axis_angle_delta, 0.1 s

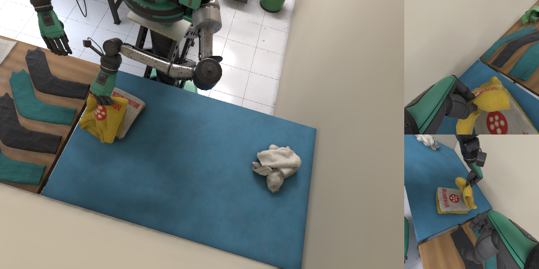R 370 -213 214, 0 0 -100, 71 70 0, 46, tips 15 16 124, 21 77 125, 4 77 125, -13 77 122, -28 79 109. L 493 28 176, 9 0 -100, -100 2 -9, 0, tips 13 -37 125, 20 -52 126, 3 -51 126, -13 -47 122, -28 -49 109. Base. Camera 773 500 1031, -35 -7 -93, -43 90 9

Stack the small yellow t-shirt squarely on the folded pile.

right position: 0.0 0.0 0.0; gripper: 4.6; thumb: 0.0 0.0 0.0; index: 0.0 0.0 0.0; middle: 0.0 0.0 0.0; ring: 0.0 0.0 0.0; little: 0.0 -0.1 0.0
left position: -0.7 0.0 -0.3; rotation: -0.20 -0.98 0.00 0.7; thumb: 0.6 -3.4 -1.6; index: -0.1 2.0 -0.9; middle: 0.1 0.9 -0.5; ring: 0.0 0.0 0.0; little: 0.0 -0.1 0.0
base: 0.0 0.0 0.0
